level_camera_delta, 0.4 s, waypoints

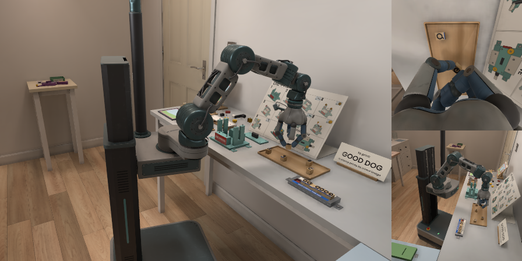R 409 454 1067, 1 100 0, 98 -1 -21, 18, tips 0 -18 158, -23 0 94, 0 18 158, 16 0 122. Base. Camera 528, 1 36 93, 100 -2 0

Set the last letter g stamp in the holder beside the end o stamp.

R486488375501450501485t500505498i499500504m500491496r508500484 B500500500
